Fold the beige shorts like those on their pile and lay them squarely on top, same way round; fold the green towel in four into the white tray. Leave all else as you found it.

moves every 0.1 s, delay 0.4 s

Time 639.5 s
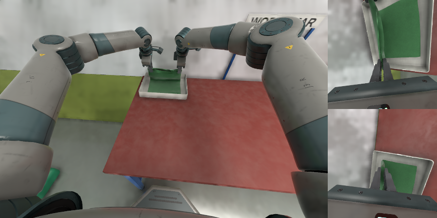C547 R529601431505589546492546412012e575526331 L479601435505588547492547412007e417537341 E505547

R500517483 L499517482498500500500e497507501
R500516483498500500500 L499516483498500500500e497504500
R500516483498500500500 L500515483498500500500
R500515484 L500515483498500501500
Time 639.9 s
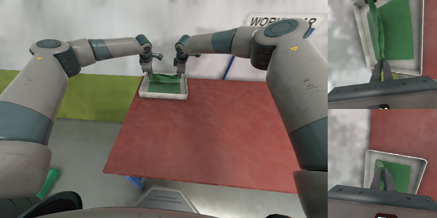C547 R529608425504590544492545411012e579527331 L479609428504589545492545411007e413540340 E505547

R500515485498500500500 L500515483498500501500
R500515485 L499515484498500500500
R500514486498500500500 L499514485498500500500
R500513486 L499513486498500500500
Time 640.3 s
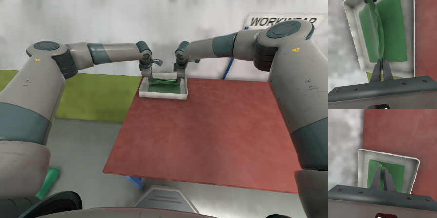C547 R529614420504590542491543410012e581527331 L479614423504590543492543410007e411541340 E505547

R500512487 L500512486498500500500
R500511488499500501500 L500511487498500500500
R500510489 L500509488498500500500
R500508490499499500500 L500508490
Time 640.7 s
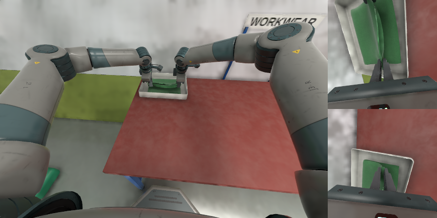C547 R528620415504591541492541409012e583529331 L478620418504591541492542409007e409543339 E505547

R500507492499499500500 L499507491
R500504494 L500505494499500501500
L500502496
hold
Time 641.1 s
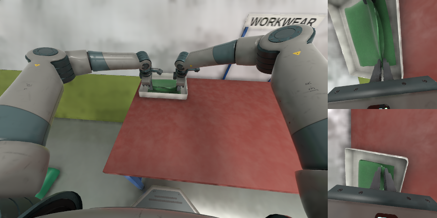C547 R528624412503592540491540409012e584529331 L478624414504592540492540409007e407545339 E505547

hold
hold
R501499499500500500524 L500499499500500500529
hold
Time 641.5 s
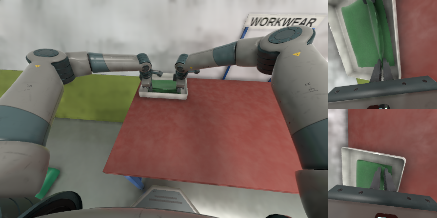C547 R528625411503592539492539408012e585530331 L478625413504592539492539408007e407546339 E505547

hold
hold
hold
hold
hold
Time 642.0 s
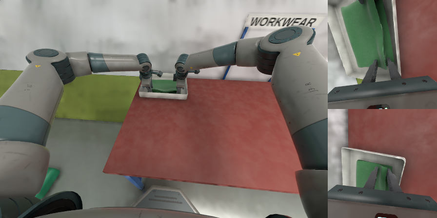C547 R528625411503592539492539408036e585530331 L478625413504592539492539408036e407546339 E505547

hold
R500497498 L501497498
R500494497e496496500 L501494497
R500491496e498495499 L500490495
R500488495 L500487494
R499486493 L499485494
R500483493 L500483494
R500480492499500500500 L500481492
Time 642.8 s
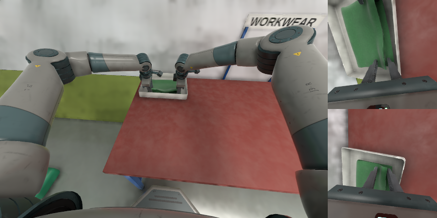C547 R528624410503592539492539408036e585528330 L478624412504592539492539408036e406545339 E505547

R500477491 L500478491499500500500e499487498
R500474489498500500500 L499474490498500500500e500484498
R502470488497501500500 L497469490497500500500
R504466487496501500500 L496466489496500500500
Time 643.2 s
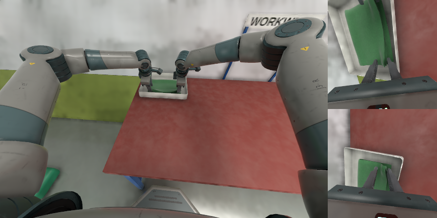C547 R528619409503592539492539408036e586524329 L478619411504592539492539408036e405542338 E505547

R505465485495500500500 L496464489495500500500
R506465483495500501540 L495465487495500501540
R508468481494500501540 L494467485495500501540
R510470479494500500540 L493470483495500501540
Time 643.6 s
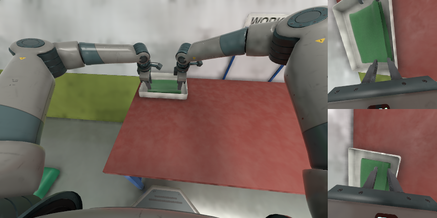C547 R528610405503593537491537407036e588519327 L477610408504593537492537408036e403536336 E505547

R512473477494500500540 L492473481494500501540
R515475475495500500538e515486488 L490476479494500501540e495486494
R518478472494500501500e518486487 L489477477494500501512e492486493
R521479470494500501500e521487486 L488479475494500501500e490488492
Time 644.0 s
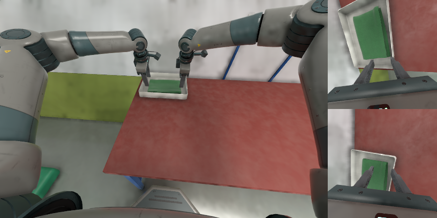C547 R530598400503595531491531405089e592513324 L475598403503595532492532406087e402530334 E505547

R523481468494500501500e524490485 L487481473495500500500e488491492
R525483468495500500500 L486483472495500500500
R526485468495500500500 L485485473495500501500
R525487469495500500500 L486487473495500501500
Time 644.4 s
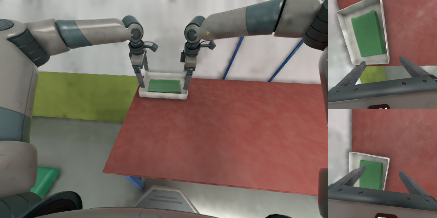C547 R536590391502597525491525404128e599507318 L472590396502597525491525404128e399525332 E505547

R524489470495500500500 L487489475495500501500
R522491473496500500500 L488491477
R520493475497500500500 L488493479497500500500
R515495481497501500500 L491495483497500500500
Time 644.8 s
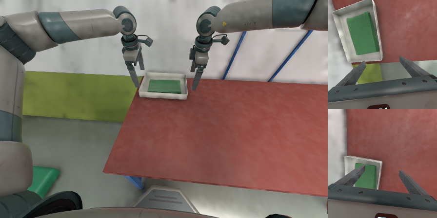C547 R545584380502598519491519402128e609503312 L467584387502598519491519402128e393522328 E505547

R509497489
R504499495499500500500
hold
hold
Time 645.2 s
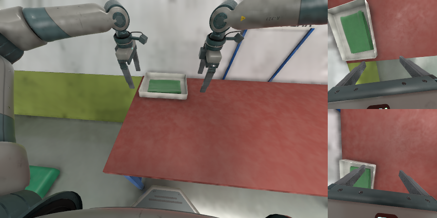C547 R552582371501599515491515402128e616502306 L462582379502599515491515402128e388521325 E505547

hold
hold
hold
hold
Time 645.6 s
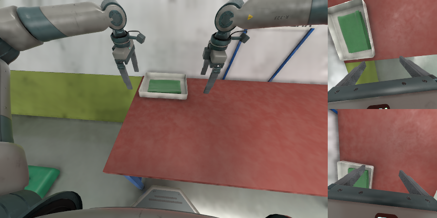C547 R554581370501599514491514401128e617502306 L462581378502599514491514401128e388521325 E505547

hold
hold
hold
hold
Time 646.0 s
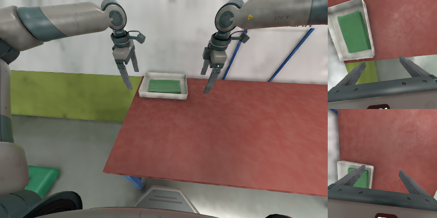C547 R554581370501599514491514401128e617502306 L462581378502599514491514401128e388521325 E505547

hold
hold
hold
hold
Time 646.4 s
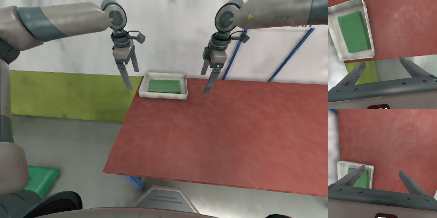C547 R554581370501599514491514401128e617502306 L462581378502599514491514401128e388521325 E505547

done
